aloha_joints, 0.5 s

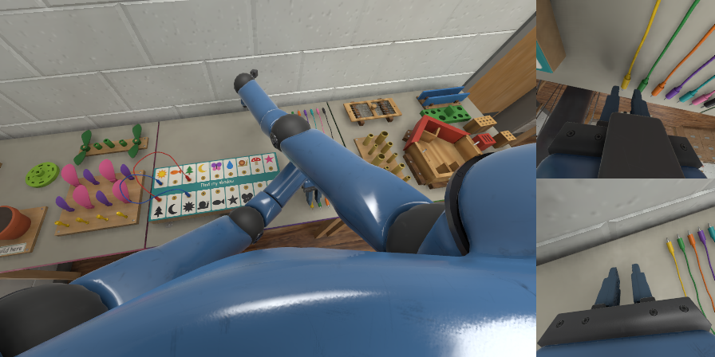R joints -14 59 24 -23 -63 -148, 795 -114 103, 42 -25 -87, -23 -96 17, 23. L joints -53 37 58 21 -108 60, 331 -240 44, -41 -2 -91, 5 -100 0, 23. Torso joints 603. Base. Camera 93 -13 769, 45 -9 -89, -20 -98 0
[-0.924, 0.643, 1.011, 0.359, -1.883, 1.042, 0.24, -0.248, 1.038, 0.410, -0.397, -1.107, -2.585, 0.24, 0.603, 0.000, 0.000, 0.000]

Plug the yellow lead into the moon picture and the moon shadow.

[-0.905, 0.673, 0.913, 0.391, -1.849, 1.011, 0.24, -0.250, 1.054, 0.377, -0.401, -1.093, -2.575, 0.25, 0.603, 0.000, 0.000, 0.000]
